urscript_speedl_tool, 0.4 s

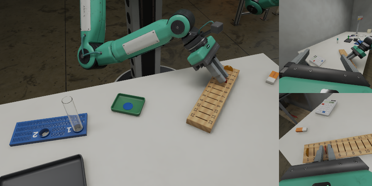R 239 444 522, 62 68 -39, -54 0 -84, 15. L 500 244 603, -51 10 -86, -81 27 51, 110. Camera 485, -3 69 72, 100 4 0

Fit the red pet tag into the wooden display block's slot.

speedl(in_tool([0.000, -0.001, 0.001, 0.00, 0.00, 0.00]), a=5) # right
rq_move(254) # right
speedl(in_tool([0.000, 0.000, 0.000, 0.00, 0.00, 0.00]), a=5) # left
rq_move(0) # left
